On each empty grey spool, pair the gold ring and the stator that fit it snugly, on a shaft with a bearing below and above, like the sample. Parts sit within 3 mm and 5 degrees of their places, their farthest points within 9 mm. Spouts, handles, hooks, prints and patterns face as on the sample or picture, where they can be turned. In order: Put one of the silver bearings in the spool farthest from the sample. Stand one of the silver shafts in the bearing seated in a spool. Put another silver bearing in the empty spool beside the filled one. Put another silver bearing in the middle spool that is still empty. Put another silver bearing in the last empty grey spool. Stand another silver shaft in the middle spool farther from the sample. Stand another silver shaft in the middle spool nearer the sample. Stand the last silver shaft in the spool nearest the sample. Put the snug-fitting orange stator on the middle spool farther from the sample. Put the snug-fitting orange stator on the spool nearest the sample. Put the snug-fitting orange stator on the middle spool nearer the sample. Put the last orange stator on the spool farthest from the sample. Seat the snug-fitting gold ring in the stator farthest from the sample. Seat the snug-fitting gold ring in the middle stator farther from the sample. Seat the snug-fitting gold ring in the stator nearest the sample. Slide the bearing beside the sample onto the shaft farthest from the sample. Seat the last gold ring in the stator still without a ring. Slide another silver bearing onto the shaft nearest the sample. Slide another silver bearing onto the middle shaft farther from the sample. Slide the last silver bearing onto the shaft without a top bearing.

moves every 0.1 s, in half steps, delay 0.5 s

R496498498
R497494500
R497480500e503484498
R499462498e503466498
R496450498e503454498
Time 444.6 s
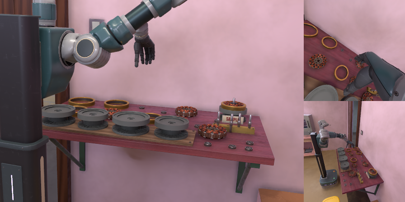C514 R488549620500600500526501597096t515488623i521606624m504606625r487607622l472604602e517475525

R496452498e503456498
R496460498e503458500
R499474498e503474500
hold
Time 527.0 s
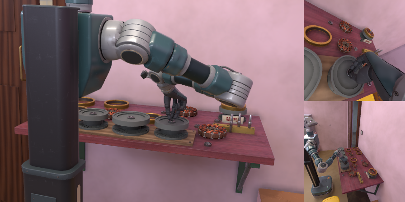C514 R523597582499600501566500575009t515535624i523559626m506559625r490540566l479539560e563550501

R496520498
R498526497
R498532497t501502500i501500500
R498534497
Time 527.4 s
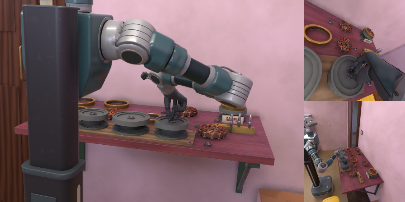C514 R523598582499600501566500575009t515535624i523559626m506559625r490540566l479539560e563551501

hold
R495534496
Rt502503499i501501500
R495534496
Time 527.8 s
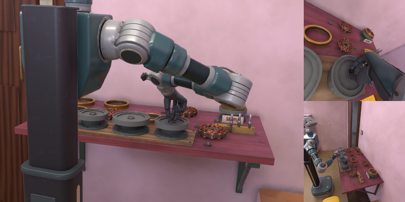C514 R523599582499600502566499575010t514533625i523558625m506558625r490540566l479539560e563551500

R495540496t502504499
R495546496t502503499i500501500
R495546496t502507499i499499500m500498500r500500499l500500499
Rt502513497i499496499m500495498r500500497l501500497
Rt503520494i499492498m500492497
Rt504523492i499490497m499492496r500500497
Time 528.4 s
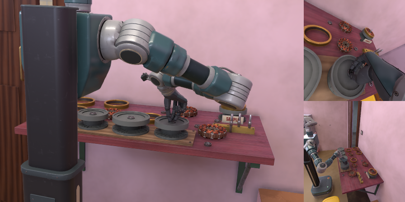C514 R523599582499600503566499575010t514533624i524558625m506558625r490540566l479539560e563552500

R496542498t504520493i499491497m499496498r500500497l501500497
R496522498t504518494i499492498m500501500e500498500
R496498498t503516495i499493498r500500498l500500498e504488502
R497478500498498497500t503510497i499497499m501506502r500501500l500500501
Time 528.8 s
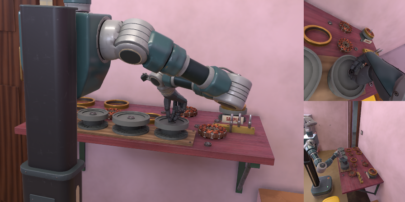C514 R523599582499600503566498575008t513534624i523559625m506555624r490540564l479539558e563552500

R498464501t502499499i499504500m500512503r500500502
R502460503505500494500t501487501i500511501m500515503
R504468502508500494500t499483503i501511502m500512503r500500502l500500502
R504480502508500494500i501506501m500507501r500500502
